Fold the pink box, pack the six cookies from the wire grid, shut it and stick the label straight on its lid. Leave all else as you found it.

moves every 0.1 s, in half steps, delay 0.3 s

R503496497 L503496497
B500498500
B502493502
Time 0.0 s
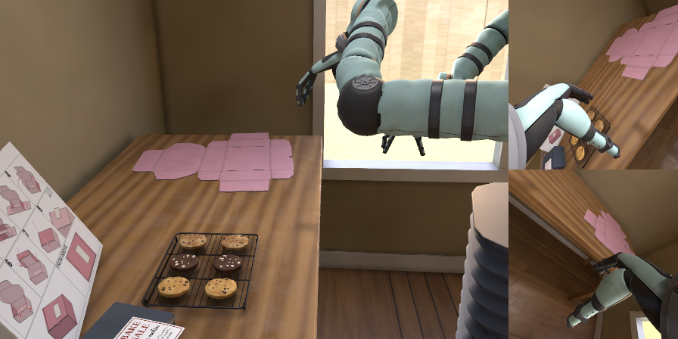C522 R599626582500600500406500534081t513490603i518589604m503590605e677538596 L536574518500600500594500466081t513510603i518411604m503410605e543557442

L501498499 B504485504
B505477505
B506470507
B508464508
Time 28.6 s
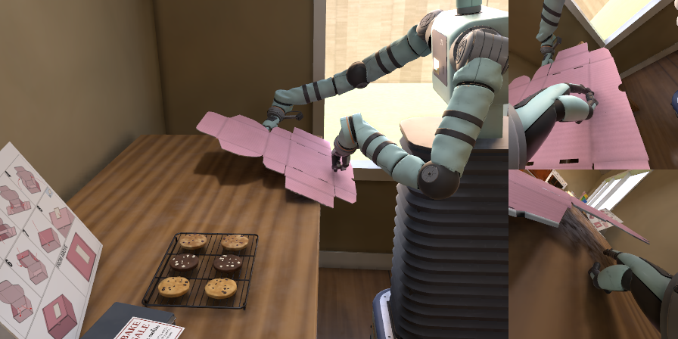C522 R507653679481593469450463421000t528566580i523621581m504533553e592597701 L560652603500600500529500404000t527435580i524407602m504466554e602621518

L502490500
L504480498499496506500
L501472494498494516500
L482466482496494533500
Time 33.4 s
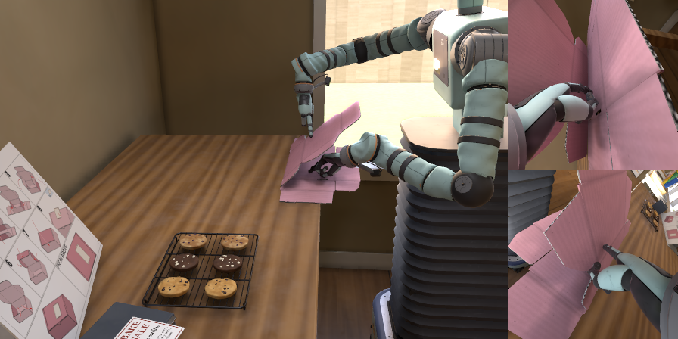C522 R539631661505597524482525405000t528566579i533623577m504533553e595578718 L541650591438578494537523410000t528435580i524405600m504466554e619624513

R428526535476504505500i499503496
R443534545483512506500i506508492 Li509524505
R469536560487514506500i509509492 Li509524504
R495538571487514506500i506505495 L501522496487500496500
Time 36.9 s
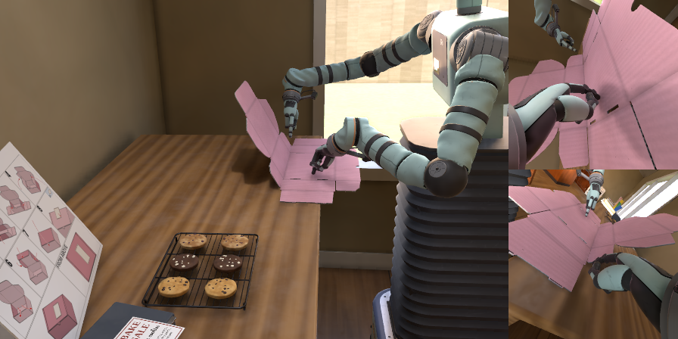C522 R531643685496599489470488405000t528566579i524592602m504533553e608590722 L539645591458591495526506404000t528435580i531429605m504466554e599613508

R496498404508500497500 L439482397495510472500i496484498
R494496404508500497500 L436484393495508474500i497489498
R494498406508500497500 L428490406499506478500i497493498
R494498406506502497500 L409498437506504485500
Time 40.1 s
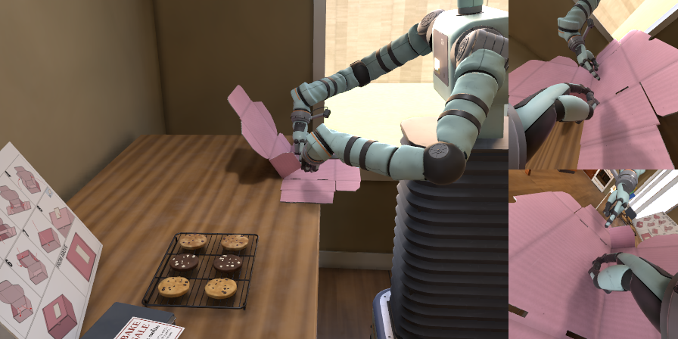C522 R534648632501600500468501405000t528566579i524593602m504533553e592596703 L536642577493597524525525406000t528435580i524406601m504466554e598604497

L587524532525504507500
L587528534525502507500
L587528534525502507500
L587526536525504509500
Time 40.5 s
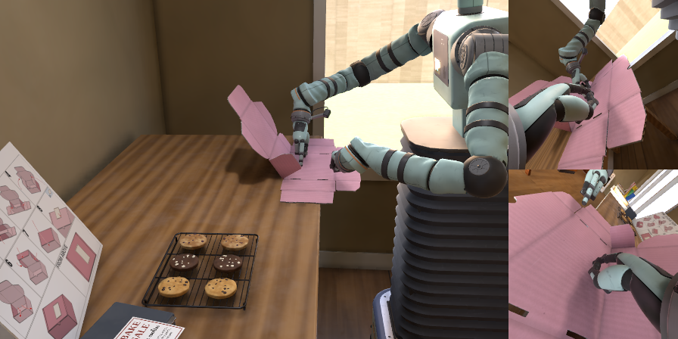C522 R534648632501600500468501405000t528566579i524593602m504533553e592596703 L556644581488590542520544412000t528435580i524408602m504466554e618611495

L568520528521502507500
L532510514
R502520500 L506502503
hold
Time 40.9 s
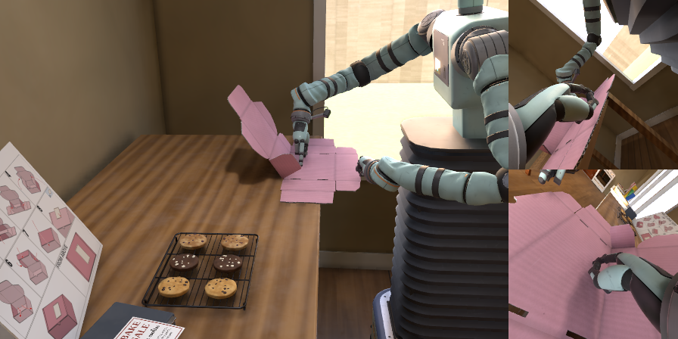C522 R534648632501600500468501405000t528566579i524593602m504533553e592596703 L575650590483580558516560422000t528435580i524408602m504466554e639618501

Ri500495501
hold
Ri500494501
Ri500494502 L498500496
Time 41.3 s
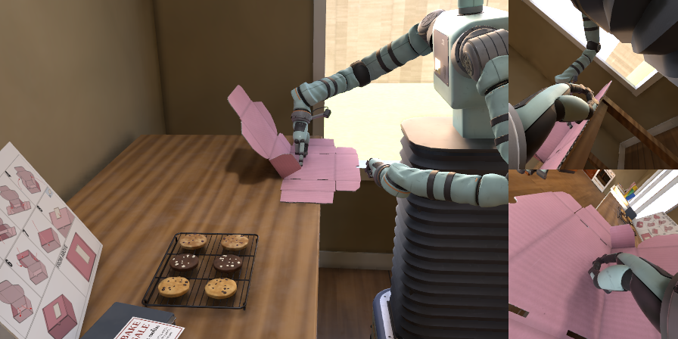C522 R534648632501600500468501405000t528566579i524593602m504533553e592596703 L579651592482577562515564425000t528435580i524408602m504466554e645619504

Ri500493502 L497502494
hold
hold
Ri500492503 L498504502502502500500
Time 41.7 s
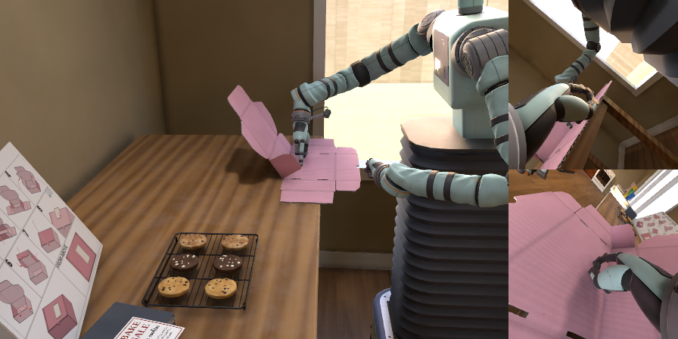C522 R534648632501600500468501405000t528566579i524593601m504533553e592596703 L579651591482577562515564425000t528435580i524408602m504466554e644619504

L500528518504502500500
L502552534506500501500
Ri500493503 L499560542506498501500
L492554545506500501500
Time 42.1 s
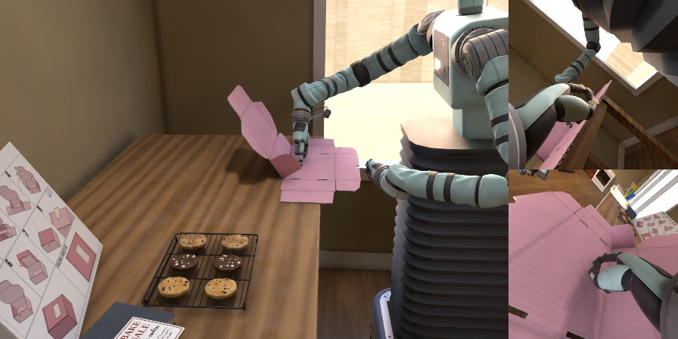C522 R534648632501600500468501405000t528566579i524593601m504533553e592596702 L579651591483577562515564425000t528435580i524408602m504466554e644620504

L473532540
Ri500493503 L458506533
L470476520
L483454508
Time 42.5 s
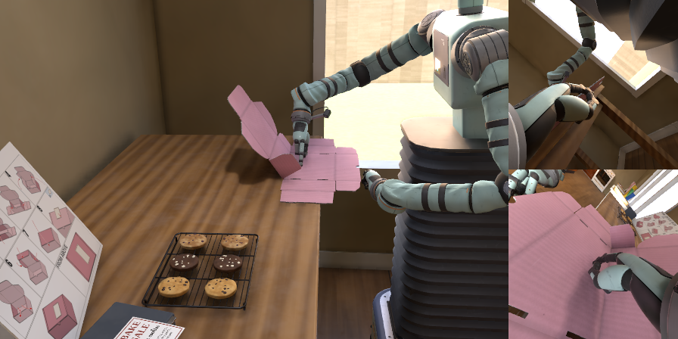C522 R534648632501600500468501405000t528566579i524593601m504533553e592596703 L579664600482573566513568428000t528435580i524408602m504466554e644626516

Ri503491504 L485448506
L482448504
Ri504492503 L480448502493500495500
Ri504490503 L474448501487502494500
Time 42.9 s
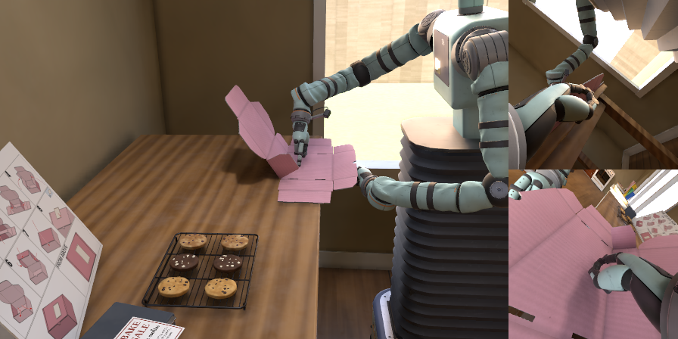C522 R533648632501600501467501406000t528566579i520594601m504533553e592596702 L574662605481572567513569429000t528435580i524408602m505466553e639628518

Ri505489503 L468450500483504492500
Ri505490503 L462454499481504492500m500500501
Ri505490503 L458462501479502493500
Ri506490503 L454468502477502493500
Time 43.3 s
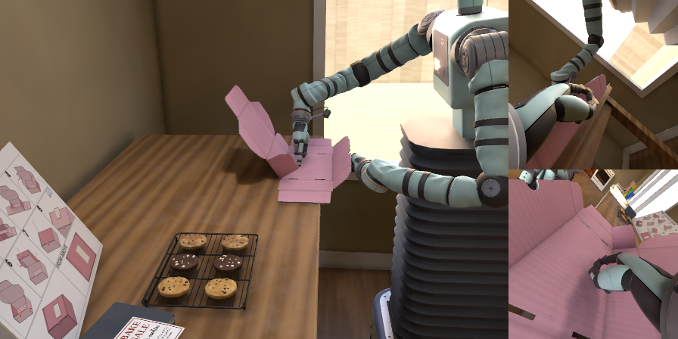C522 R533648632501600500467501406000t528566579i521594602m504533553e592596703 L569650606483576563514565425000t528435580i524408602m505466553e631625512

L452478502477502493500m500499501e424482507
Ri506490503 L450488502477502493500e427482515
Ri506489503 L450496504477502493500
Ri507489503 L454504504477502495500
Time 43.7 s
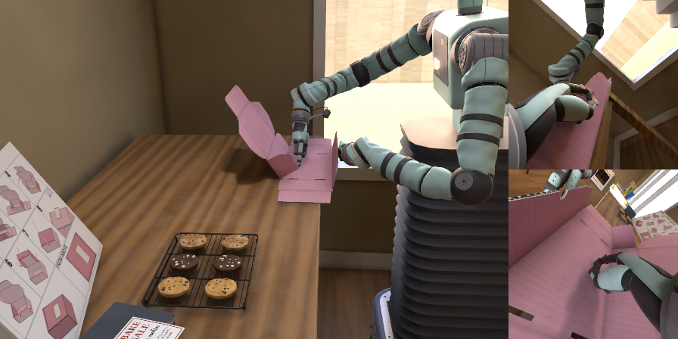C522 R533648632501600500467501406000t528566579i522594602m504533553e592596703 L561643606488585551515552416000t528435580i524408602m504467554e614621509

L458512503477502495500
Ri507489503 L466514500479502493500
L493490489485504496500
Ri507489503 L519470477492504499500i497502501m500500499
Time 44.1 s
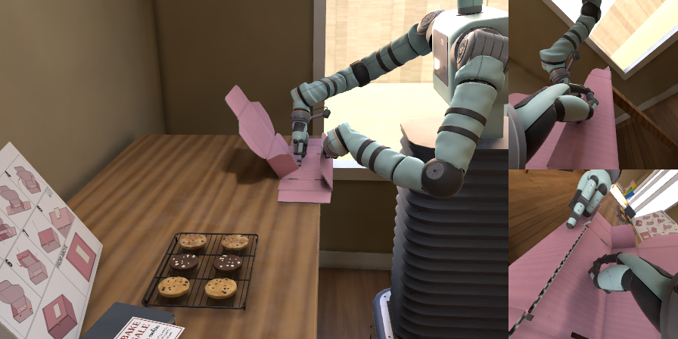C522 R533648632501600501466501406000t528566579i523594602m504533553e592596703 L550643607493593536515536408000t528435580i524408602m504466554e600617513

L540466479496504499500i496503501m500501499
Ri507488503 L554474479496506499500
L559490469498506500500i499500500
Ri506487503 L555504455498506500500e543494458
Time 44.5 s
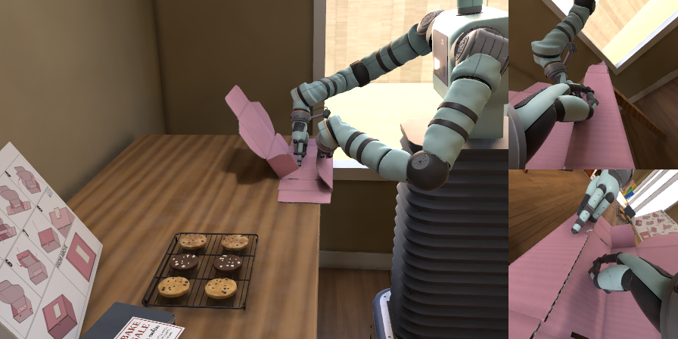C522 R533648632501600500466501406000t528566579i524594601m504533553e592596703 L549642605496596526512527404000t528435580i526407601m504466554e593613512

Ri506486503 L547512438498508498500e546486450
Ri504486503 L533516423498510498500e543474444
Ri504486503 L512514416498510498500e536466447
L495512414498508498500
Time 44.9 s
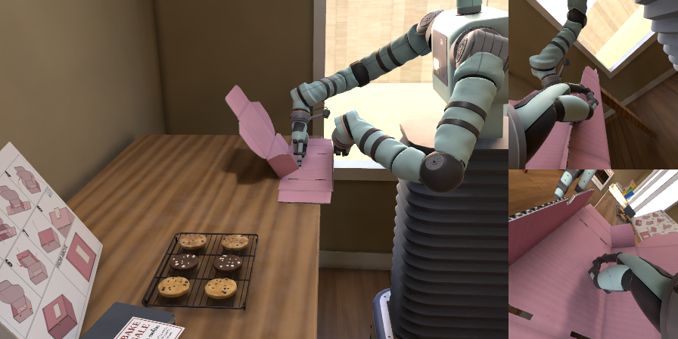C522 R533648632501600500466501406000t528566579i526594601m504533553e592596703 L560640598497597524508525403000t528435580i524408602m504466554e599611504

Ri503486504 L485512413498508498500
Ri504488504 L481512414496508499500
Ri503485504 L479512414496508499500
Ri503486504 L480510422498508500500
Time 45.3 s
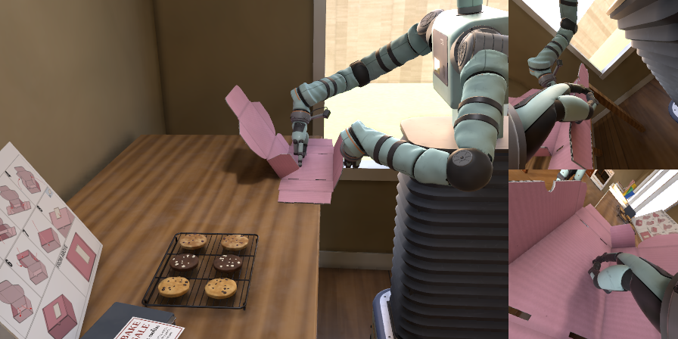C522 R533648632501600501466501406000t528566579i526594601m504533553e592596702 L563643581499597523501523403000t528435580i524408602m504467554e608604492

L488506451498506500500
Ri502485504
hold
hold
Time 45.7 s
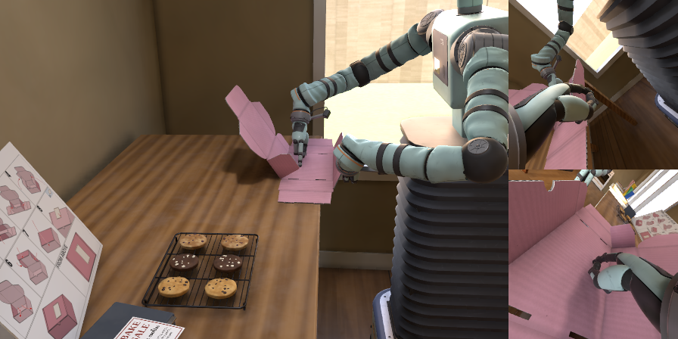C522 R533648632501600501466501406000t528566579i526594601m504533553e592596702 L559646562501598522495522403000t528435580i524408602m504467554e611597486

Ri502485505
hold
Ri501484505 L502496502
hold
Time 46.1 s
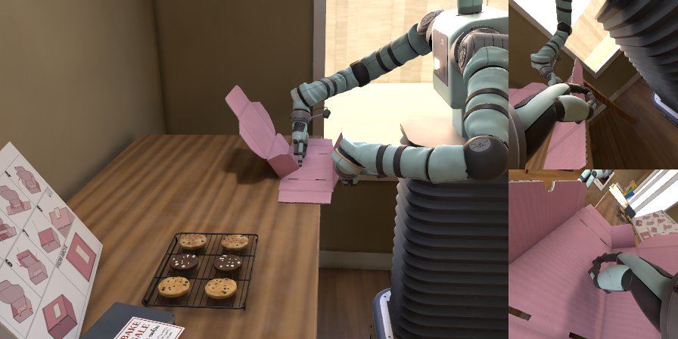C522 R533648632501600501466501406000t528566579i525594601m504533553e592596702 L558646560501598521494521402000t528435580i524408602m504467554e611597485

Ri501485504 L500498502
hold
hold
L474498505
L447498511500502500500
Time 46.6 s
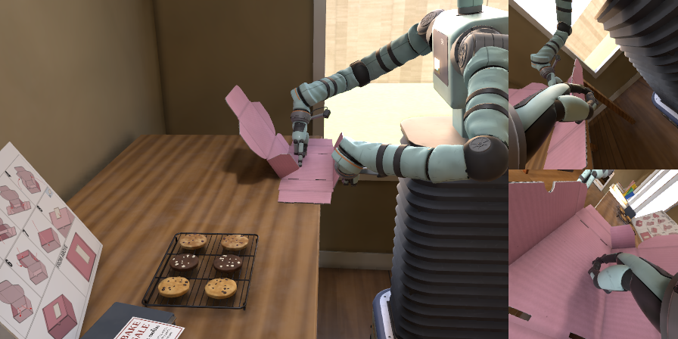C522 R533648632501600500467501406000t528566579i525593602m504533553e592596702 L558646560501598521494521402000t528435580i524408602m504467554e611596485

L437498514500504500500
L438496518
L444492521
L455490526498502500500
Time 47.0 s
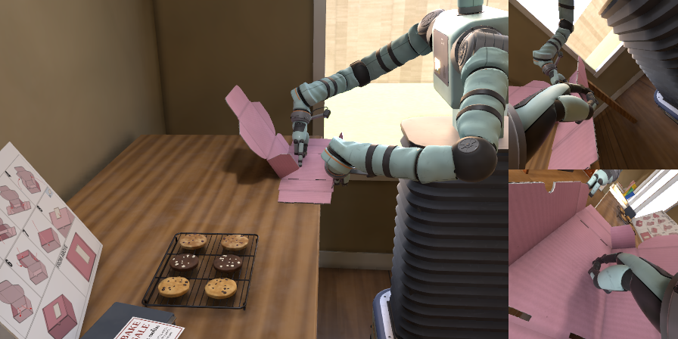C522 R533648632501600501467501406000t528566579i524593602m504533553e592596702 L553646561502598521494521402000t528435580i524408602m504467554e606598488

L468488534
L479486543
Ri501485503 L492486547500498502500
L504490550
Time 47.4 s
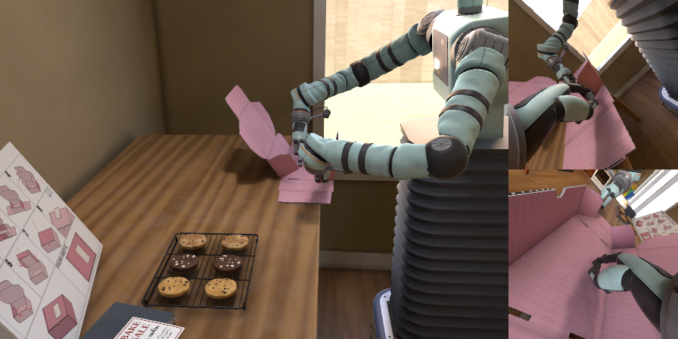C522 R533648632501600500467501406000t528566579i524593602m504533553e592596702 L541645566502598521491521403000t528435580i525408602m504467554e595599495

L516496546
Ri501484504 L522500546i500498500
Ri501484504 L527506541
L531508538i500498500
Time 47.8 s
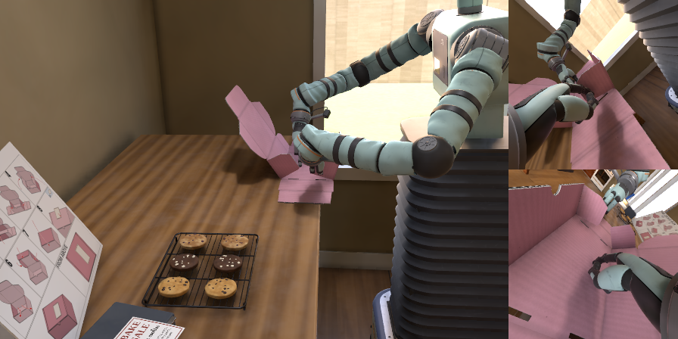C522 R533648632501600500467501406000t528566579i524593601m504533553e592596702 L538643576502598520492521402000t528435580i524409602m504467554e590600500

L536512534i500498499
Ri501483504 L531512526498500500500i501497499
L493488509486502502500
R507514507 L453464498474504501500
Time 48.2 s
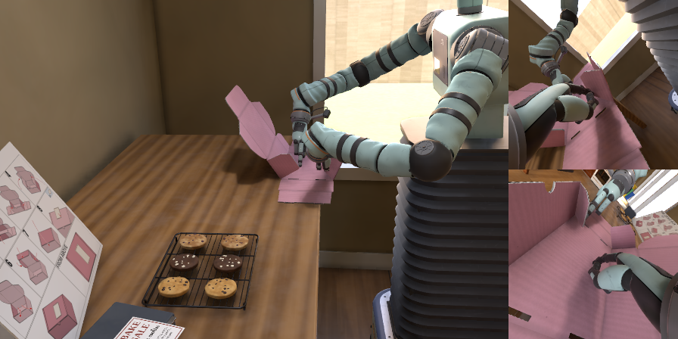C522 R533648632501600500467501406000t528566579i524593601m504533553e592596702 L544644585502598521492521403000t528435580i524408602m504467554e590603503

R508488519506496499500 L434452516464504502500i501499499e411448547
R513460537502494500500 L435456542456504505500e401446577
R518462562498494500500i499493502 L460478567450504506500i500501500e409452598
R524480582496496500500i499507499 L487502576452502506500i500503501
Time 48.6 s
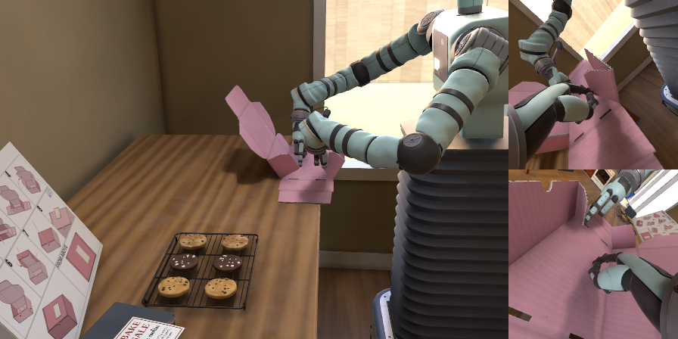C522 R534647632501600501467501406000t528566579i525591602m504533553e592596702 L541642587501600507490507401000t528435580i524405602m504467554e584600505

R527492589494496503500i498510498 L501518556468500506500
R527496587492496503500i499510498 L503528528484500504500
R525498586492496501500i500509497 L503532508
R523498586494496501500 L502530500
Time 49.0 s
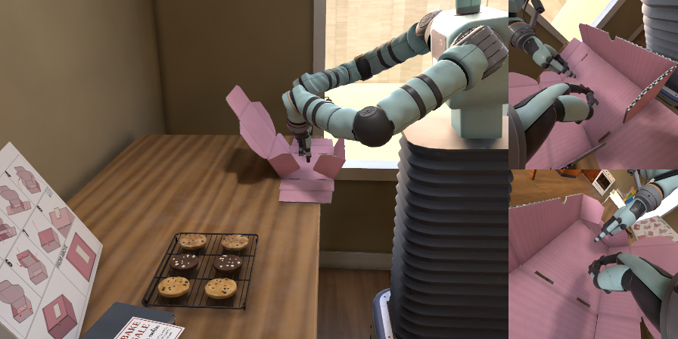C522 R537642644500600499470499405000t528566579i525579605m504533553e598592713 L533639599498597476488476404000t528435580i525406601m504467554e566590524

R525498586494496501500 L502520498
R526500583494498501500 Li499499500
R539504574492498501500
R558508557492496501500 Li500498499
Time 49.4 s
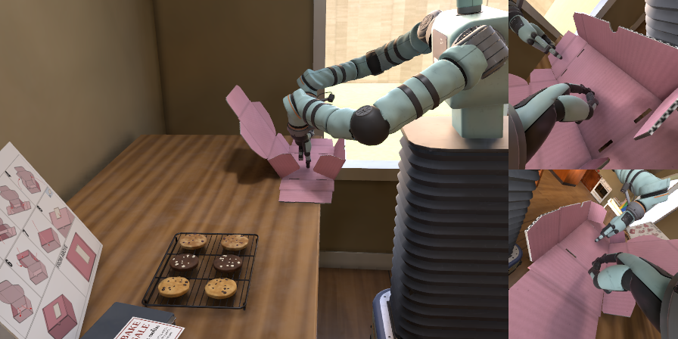C522 R543641666498600492473492404000t528566579i524591602m504533553e610590723 L533644603497596471488471405000t528435580i525409602m504467554e565591531

R575510533492496501500 Li499497499
R584512512492496501500 Li499496499
R586512495492496501500 Li499496499
R580510480492496501500 Li499495498
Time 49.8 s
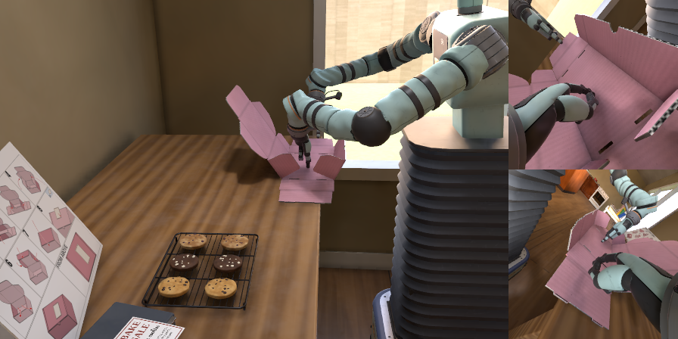C522 R553643680496599486475486404000t528566579i524592602m504533553e623588730 L533644603497596473488473405000t528435580i525410603m504467554e565592530

R557506453 Li499495498
R530504434 Li499495498
R512500452498500498500
hold
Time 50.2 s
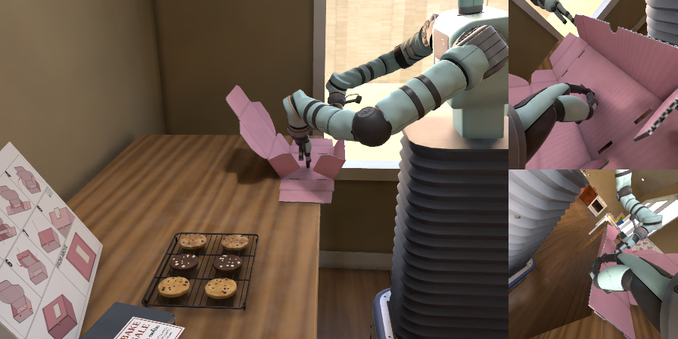C522 R571645677495598481478480404000t528566579i524592602m504533553e639587735 L533644603497596473488473405000t528435580i524410602m504467554e565592530

R500498498
hold
Li499494498
hold
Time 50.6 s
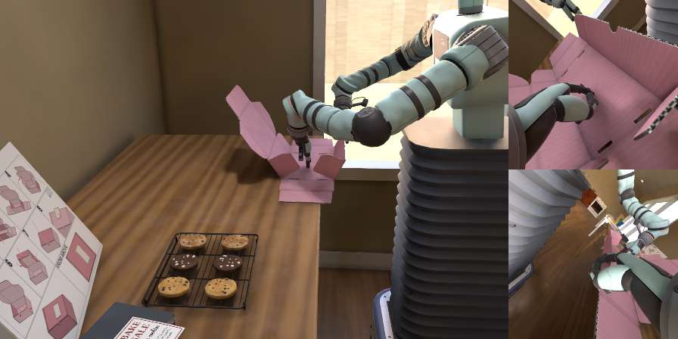C522 R574646669496598480478480405000t528566579i524592602m504533553e640589734 L533644603497596473488473405000t528435580i524409602m504467554e565592530

hold
R500500502
Li498494498
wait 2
R474498503
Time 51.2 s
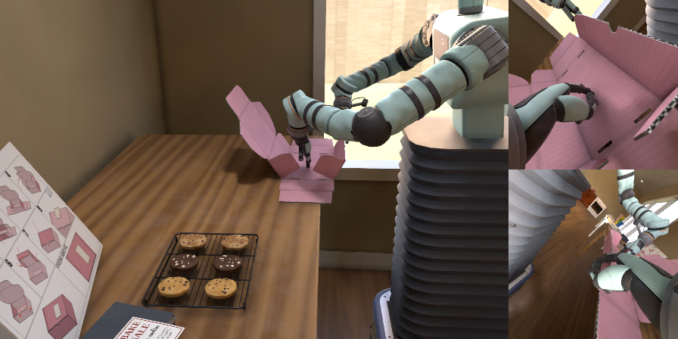C522 R574646669496598480478479405000t528566579i524592602m504533553e640589734 L533644603497596473488473405000t528435580i524409602m504467554e565592530

R448498506
R438498506
R438494502500500502500i499499501
R445490495
R454488486 Li498493498
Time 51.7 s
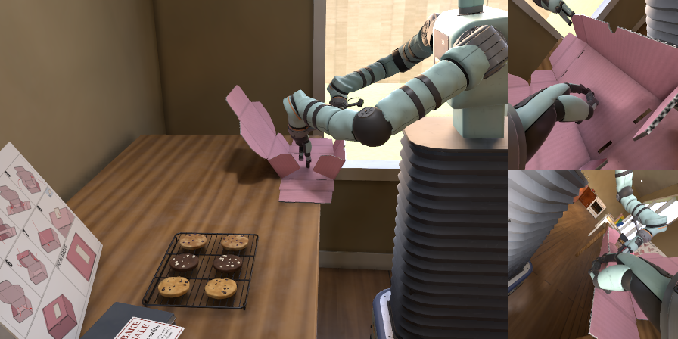C522 R570646670496598480478479405000t528566579i524592602m504533553e636591732 L533644603497596473488473405000t528435580i524409602m504467554e565592530

R463486474500500500500i499500500
R473486465i499502499
R485490458 Li499492497
R492494455
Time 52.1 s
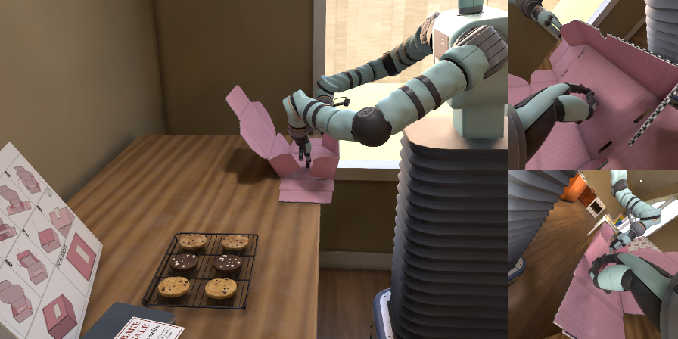C522 R557645669496598480479479405000t528566579i525591603m504533553e626593729 L533644603497596473488473405000t528435580i524409602m504467554e565592530

R500498454i500503499
R506502455
R514506454i501503499 Li498490496
R519510457
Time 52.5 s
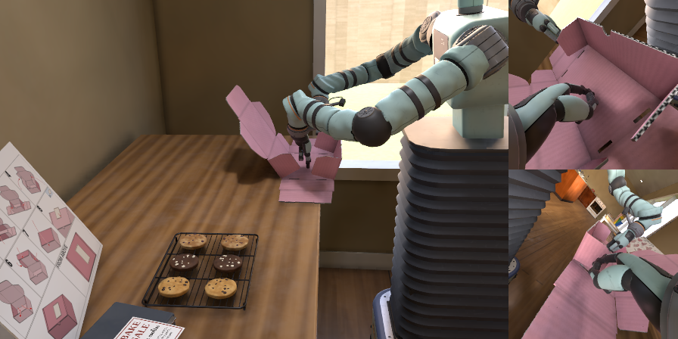C522 R553643660496598480479479404000t528566579i523591602m504533553e620595726 L533644602497596473488473405000t528435580i524409603m504467554e565592530

R521514461 Li498491496
R521514471500500500500
R499500506504502500500 Li498497498
R475484543508506497500i501500500 Li498493496
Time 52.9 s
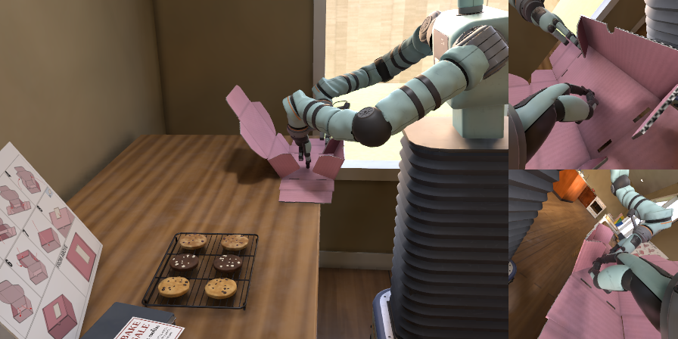C522 R555644650495598480479479405000t528566579i524593602m504533553e618597723 L533644602497596473488473405000t528435580i524408603m504467554e565592530

R466480569510508497500 Li499493496
R468482581510506497500i500499501 Li499492495
R468484587512508497500i500499501 Li499493496
R463484589514508496500
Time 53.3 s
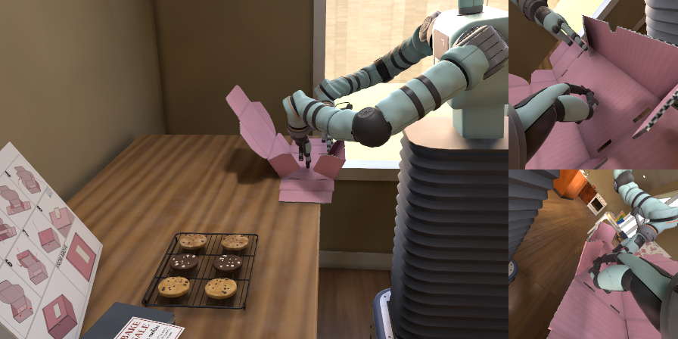C522 R555645651496598483476482404000t528566579i524594601m504533553e618596724 L533644602497596473488473405000t528435580i524407602m504467554e565592530

R451484593514508496500i500499500 Li499494497
R439486590514510496500 Li499496498
R425492578512508497500
R413498559508506499500 Li499494498
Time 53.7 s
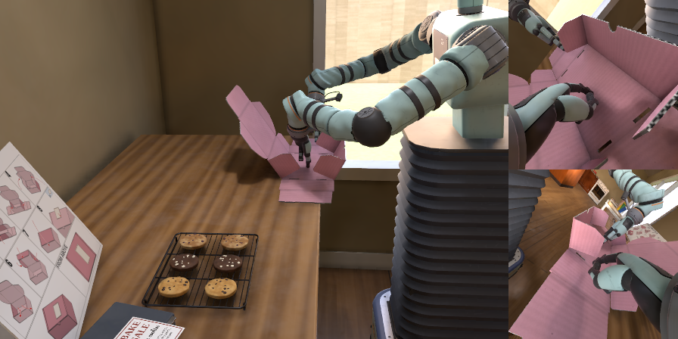C522 R548641669498600492471491405000t528566579i524593602m504533553e617589728 L533644602497596473488473405000t528435580i524407601m504467554e565592530

R403504534
R408510507500502502500 Li499494499
R439518465491502505500
R474522435485504508500 Li499495499
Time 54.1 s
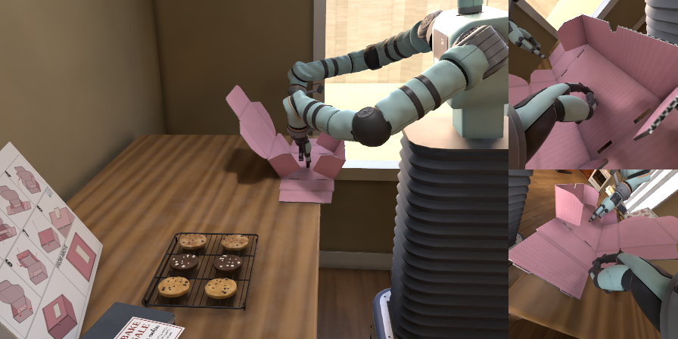C522 R532640687500600499465499406000t528566579i524592602m504533553e607586724 L533644603497596473488472405000t528435580i524408600m504467554e565592530

R494514450489502507500 Li498495499
hold
hold
R500500500
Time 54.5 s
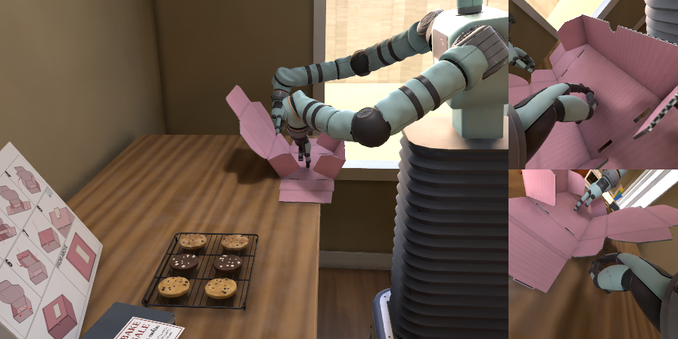C522 R518643683498600493464493407000t528566579i524593602m504533553e596589713 L533644602497596473488473405000t528435580i525407601m504467554e565592530

R504500500
R526502495500502500500
R549502490500504498500
R559498487e545498541
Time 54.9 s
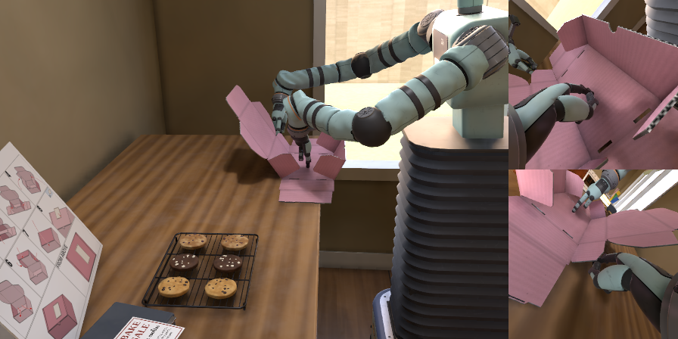C522 R518644679496599490464489407000t528566579i524593602m504533553e597591712 L533644603497596473488473405000t528435580i524407602m504467554e565592530

R556496483500502500500
R545490476
R535486470i500499500 Li499495498
R524486465496502499500
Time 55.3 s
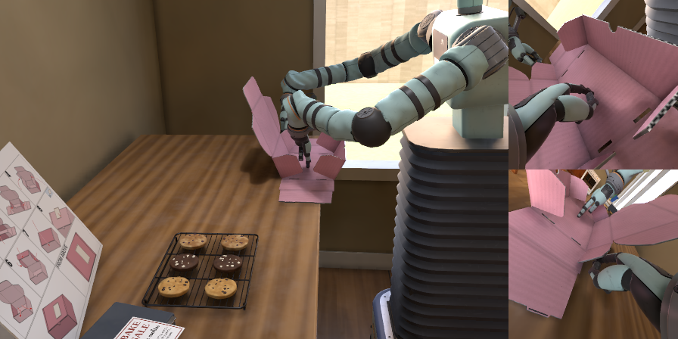C522 R527644677496599491462490408000t528566579i524593602m504533553e605591719 L533644602497596473488473405000t528435580i524407602m504467554e565592530

R515486458494506501500i501500500
R505490455494508503500
R496496454494510503500i501502499
R490502455494510503500i501503499
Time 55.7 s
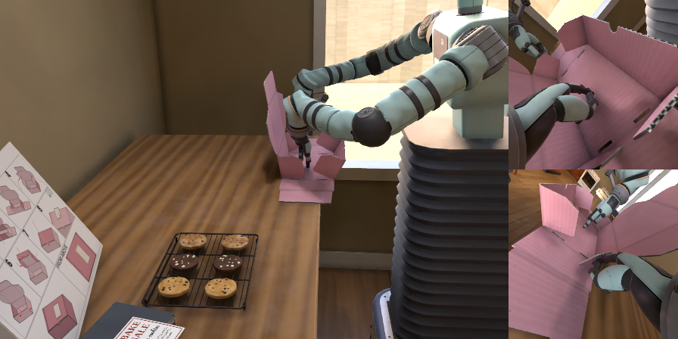C522 R535642670496599490460489409000t528566579i523590602m504533553e610590723 L533644603497596473488473405000t528435580i524408602m504467554e565592530

R485508458494508503500
R479514460494508503500
R477518465494510503500i500503499
R474520469496510502500i500502499
